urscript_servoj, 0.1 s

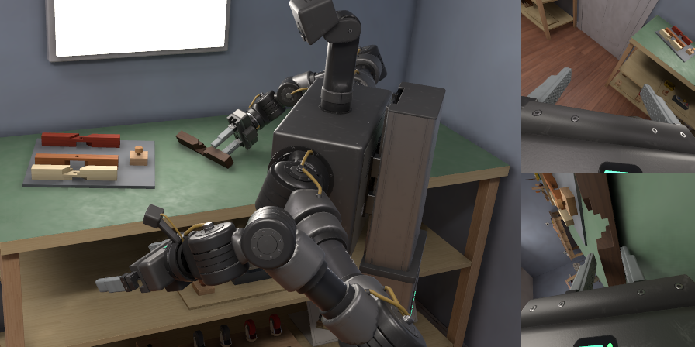R joints 95 91 -123 100 -15 38 -36, 452 -470 32, 49 73 -48, -23 -43 -87, 40. L joints 107 132 -62 130 -65 35 -86, 253 538 271, 81 -32 -50, -32 -94 10, 110. Torso joints 626. Base. Camera -222 1559 983, 23 -87 -43, -95 -29 8
servoj([1.6586, 1.5903, -2.1518, 1.7420, -0.2614, 0.6651, -0.6268]) # right
rq_move(163) # right
servoj([1.8601, 2.3103, -1.0830, 2.2691, -1.1392, 0.6170, -1.4961]) # left
rq_move(0) # left
set_torso([0.626])
set_base([0.000, 0.000, 0.0000])

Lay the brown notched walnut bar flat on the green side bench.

servoj([1.6559, 1.5896, -2.1556, 1.7382, -0.2611, 0.6640, -0.6277]) # right
rq_move(147) # right
servoj([1.8598, 2.3092, -1.0813, 2.2707, -1.1391, 0.6164, -1.4935]) # left
set_base([0.000, 0.000, 0.0001])
